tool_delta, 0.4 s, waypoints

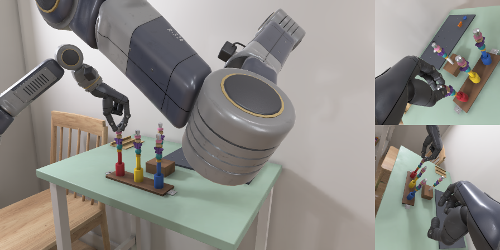R 61 149 626, -11 98 14, -63 -17 75, 14, tips 17 27 106, 17 67 108, 6 44 74, -10 40 66, -21 39 59. L -208 224 800, 2 100 1, -84 2 -54, 3, tips 20 -38 124, 24 -59 126, 5 -54 124, -10 -40 59, -21 -40 53. Base. Camera 391, 1 26 97, 100 -2 0

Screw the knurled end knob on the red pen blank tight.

R500500500500501501501t500500500i500500500m500500500r500501500l499501499 L498499500501502556497t493487495i498511496m501503499r500499498l500500499 B500500500
